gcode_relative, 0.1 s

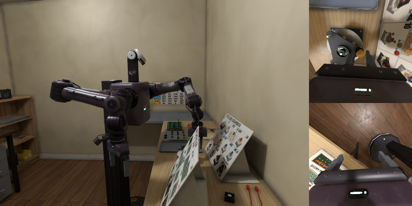R 162 -466 145, 0 0 -100, -84 55 0, 110. L 469 -36 97, 0 0 -100, 99 13 0, 31. Base. Camera 536 -1143 545, -28 95 -15, 96 28 -3

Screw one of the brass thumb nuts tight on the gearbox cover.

T2 G91 G1 X0.0 Y0.0 Z0.0 A0.0 B0.1 C0.3 S0.0
